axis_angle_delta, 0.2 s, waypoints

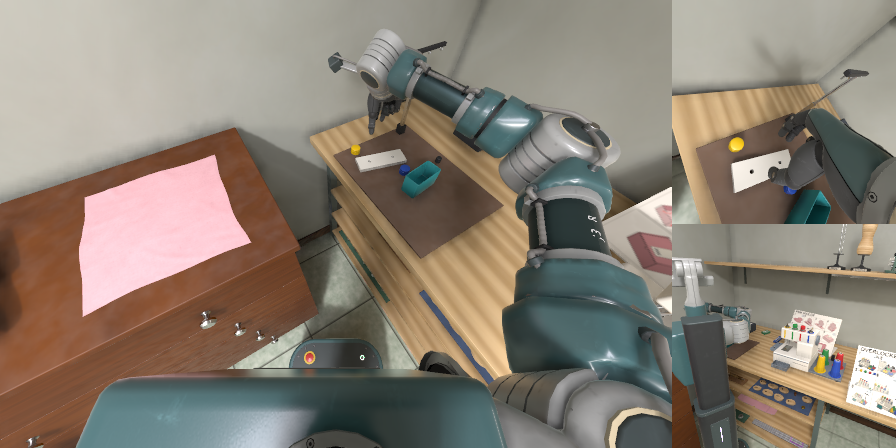R 694 -116 146, 1 0 -100, 91 -41 0, 50, tips 15 14 124, 24 79 125, 6 79 126, -9 40 65, -21 39 60. Base. Head 0 59. Camera 122 -4 541, 52 0 -86, 0 -100 0

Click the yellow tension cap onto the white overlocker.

position: 2.1 2.6 -3.2; rotation: 0.15 0.14 -0.98 0.5; thumb: 0.0 0.0 0.1; index: 0.0 0.0 0.0; middle: 0.0 0.0 0.0; ring: 0.0 0.0 0.0; little: 0.0 0.0 0.0
base: 0.0 0.0 0.0
